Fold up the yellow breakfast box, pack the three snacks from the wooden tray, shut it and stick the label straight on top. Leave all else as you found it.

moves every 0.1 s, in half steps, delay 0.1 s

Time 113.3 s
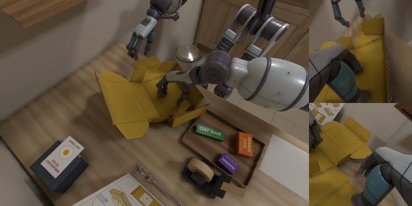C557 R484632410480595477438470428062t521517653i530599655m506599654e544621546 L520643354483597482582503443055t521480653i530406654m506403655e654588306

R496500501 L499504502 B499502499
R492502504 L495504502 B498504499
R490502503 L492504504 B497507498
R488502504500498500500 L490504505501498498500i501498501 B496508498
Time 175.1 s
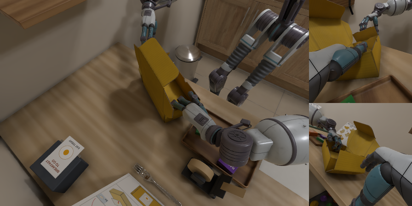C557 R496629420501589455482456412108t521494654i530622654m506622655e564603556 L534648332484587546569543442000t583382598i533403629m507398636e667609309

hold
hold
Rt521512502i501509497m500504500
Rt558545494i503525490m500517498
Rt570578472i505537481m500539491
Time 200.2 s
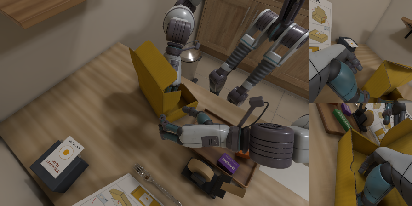C557 R515644361476597500496499400066t522515654i531603655m506599655e543620495 L520612312460550577589500546062t521483653i530401655m506401654e679589292

R521400513t500502500i499494499 L602516550e599456499
R534416527i499493500 L583520569500500500500
R540430540 L562518584496504501500
R542456561i499498500 L542514576477518499500
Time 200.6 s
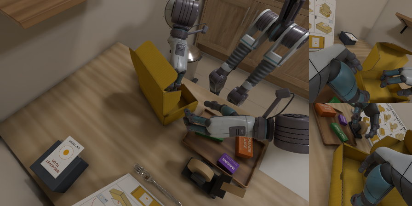C557 R519626364475597500497500400065t522515654i531602655m506599655e538617493 L540615322459551576588500547062t521483653i530401655m506401654e699580292

R535474578 L528506559458530500500
R514490592 L518502551446538500500
R491498598 L513502552443540501500
R480502599 L500500554443538501500
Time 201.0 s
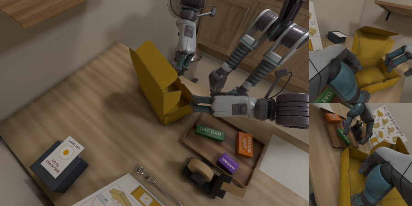C557 R525618378475597500496500400063t522516654i530600655m506599655e539615505 L547618335471569567595511530062t521483653i530401655m506401654e701576290

R474502592497504495500 L486500554445538502500
R458502562483520480500 L472498552446538500500
R443500531466536462500 L465498546446538500500
R433500513456544451500e571528543 L461498545443538501500
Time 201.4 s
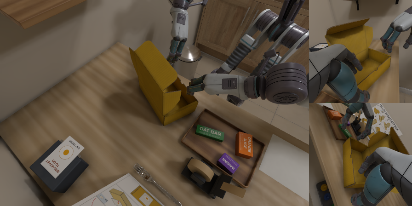C557 R520618396481598497491495401063t522516654i530600655m506599655e543610526 L546619345485590540598518497062t521483653i530401655m506401654e689580289

R431500512454548451500 L459498544443538501500
R434502511454550452500 L459498544445536502500
R435504514454550452500 L459500540447536503500
R438506512454548452500 L449508530454532501500
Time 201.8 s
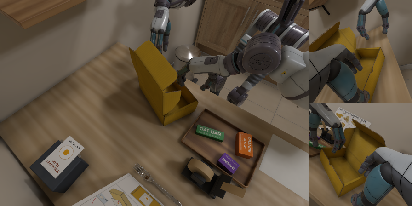C557 R508618397509594468454475415063t522516654i530600655m506599655e557616533 L538619353490599504593511465062t521483653i530401655m506401654e668586289

R438506512454548452500 L435518516462524501500
R438506510454550452500e599558451 L428544497479514500500
R438508510454550452500m500501500e598558434 L432572483
R435508507457546456500 L450594480
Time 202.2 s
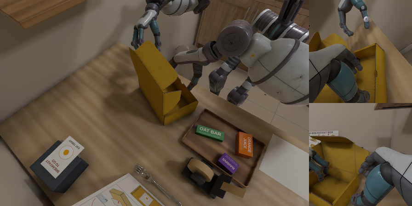C557 R495617398522573435420474445063t522516654i530600655m506599655e575626528 L525623356488597479585500447062t521483653i530401655m506401654e648589293

R425506504465538464500 L471604485
R398502492479524479500 L488578492
R375500476 L497544497
R368502451 L498524499
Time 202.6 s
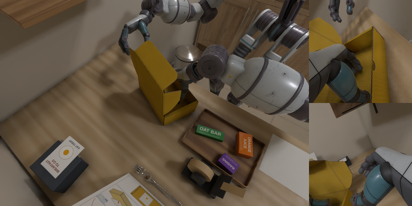C557 R479617398518549415405487473063t522516654i530600655m506600655e582633515 L518641352488597479585499447062t521483653i530401655m506401654e646595298

R384510427500502500500e405486414 L500522500
R437512397e443498401 L502524499
R490512384e479508406 L505530497
R511508417e500508437 L506530495i501497501
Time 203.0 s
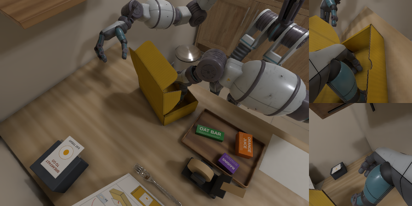C557 R457618385518547414404488474064t522516654i530600655m506600655e563630499 L517643353486597480585501447060t521483653i529403654m506401654e647596298

R505504464 Li501496501
Li502497501
Lt501502500
Lt501502500i502496501
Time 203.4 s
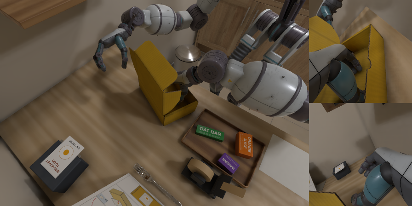C557 R458619375517548414404487474064t522516654i530600655m506600655e563631491 L517643353485597481585502447060t521482653i529403654m506401654e648596298

Li503495501
R495502494
R495504494 Lt501503501i503495502
hold
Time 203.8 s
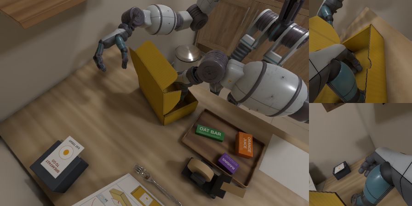C557 R458619375517548414404487475064t522516654i530600655m506600655e563631491 L517643353485597481585503447060t521482653i529402654m506401654e648597298

Li503494502
Li503493501
Li503492501
R504502499 Lt500504500
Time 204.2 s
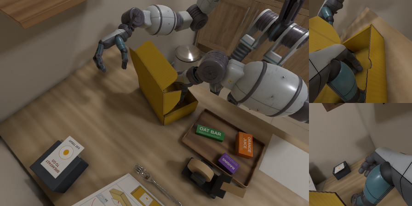C557 R458619374517548414404487474064t522516654i530600655m506600655e563631491 L517643353485597481585503447060t521482653i530403655m506401654e648597298

R526500504
R547500510 Li503491500
R563500519 L503528497
R564498522 Li503491500
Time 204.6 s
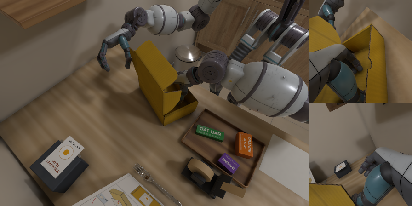C557 R464619375516548414404487475063t522516654i530600655m506600655e568633493 L517643353485597481585503447061t521483653i530403655m506401654e648597298

R561496519 Li503491501
R553492510501494498500
R544492499504486493500
R535488481505478489500t501496500 Li502490501
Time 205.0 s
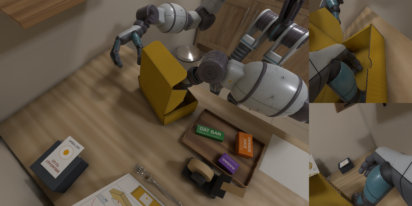C557 R477617379517548414404487474060t521520653i530600655m506600655e577635499 L517643352485597481585503447062t521484653i530402654m506401654e648596298

R527486460507474485500t501494500
R519486445509472484500t502493500 Lt501502500
R514488433509470484500e425478458
R509492430506474487500t503496500
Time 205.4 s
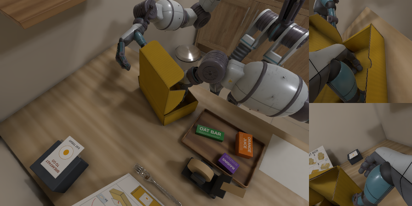C557 R484614373535550421409497458062t520517653i530600655m506600655e567632499 L517643352485597481585503447062t521484653i530402654m506401654e648596298

R500496431505482491500t503498500 Li502489501
R489498440504490495500t503500500 Lt501501500
R477500451
R468504461t502503500
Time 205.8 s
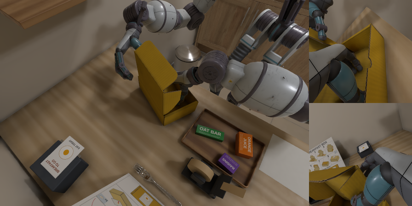C557 R486613360550550429417505445067t521513653i530600655m506600655e556628488 L517643352485597481585503447063t521485653i530402655m506401654e648597298

R459504469 Lt501500500
R463504478t502504501
R476504489t501505501 Li502489500
R502504507500504500500t501506500
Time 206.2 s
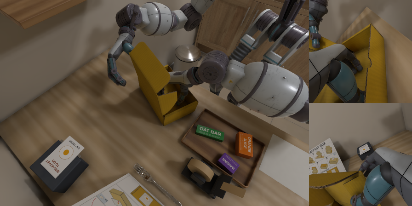C557 R479613354550550429417505445067t522513653i530600655m506600655e551625482 L517643352485597481585503447063t521484653i530401655m506401654e648597298

R536500534498506501500
R545500564497510503500t500505500 Lt501499500
R522498591496514507500 L502526501
R494498596496512507500 Li502489501
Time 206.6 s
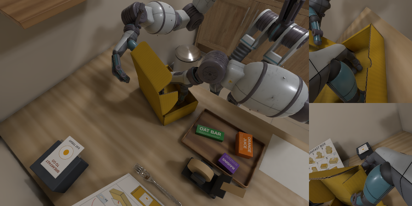C557 R485613360547550427415504448062t523517653i530600655m506600655e557629488 L517643352485597481585503447063t521484653i530401654m506401654e648596298

R477502581t499501500
R472504563t499498500
R473504554501500498500e498492533
R476504545e499494523
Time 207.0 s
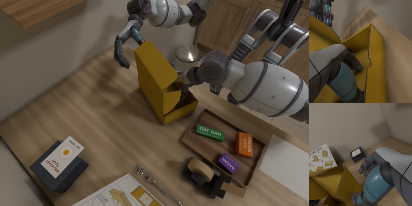C557 R482612377541550424412499453061t522519654i530600655m506600655e562629502 L517643352485597481585503447062t521484653i530401655m506401654e648597298

R487502523
R494504506
hold
hold
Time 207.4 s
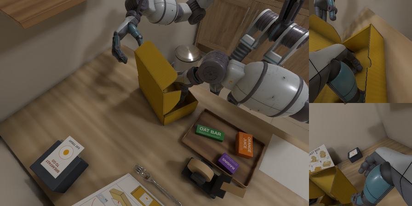C557 R480612383541550423412500453062t522518654i530600655m506600655e562629505 L517643352485597481585503447062t521484653i530401655m506401654e648596298

Lt500499500
hold
R496506501
Li502490501
Lt501499501
hold
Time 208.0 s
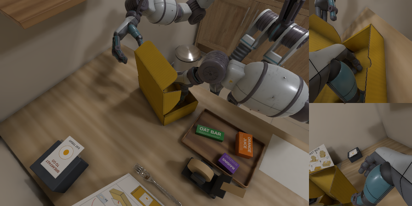C557 R479612383541550424412500453062t522518654i530600655m506600655e562629505 L517643352485597481585503447062t521483653i530401655m506401654e648596298

hold
L503480503t500497500i501499500m500502500e486486490
L509434505t500495499i500503500
R496500501 L517394507t500490499i499511499m500503500
L536390513t501486498i499512498m500505499
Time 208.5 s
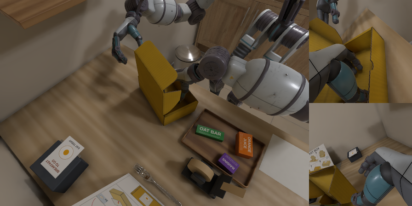C557 R479613383541550424412500453062t522518654i530600655m506600655e562629505 L518638353486597480585501447059t522480654i530400655m506403654e647594296

L565414514t500503500i500499500m499500500
L588440506m500498500
L597470475
L595488443i500499500
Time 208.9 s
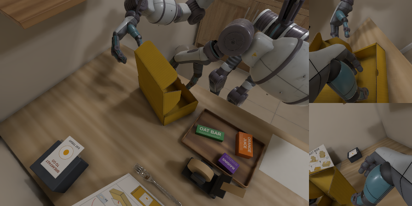C557 R479612383541550423412500453062t522518654i530600655m506600655e562629505 L530619355487597479585500447052t522477653i530405655m506404654e652587291

L589500421
L580504418501494498500
L551514436501472498500e574462489
L519524458498446499500e528512511
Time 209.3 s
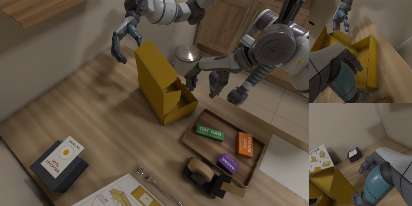C557 R479612383541550424412500453062t522518654i530600655m506600655e562629505 L548617341487597479586500448057t521480653i530404655m506403654e675575284

L501532471498432499500e497548524
L498532472498426499500e482562530
L499528468498426499500
L502526467496428501500
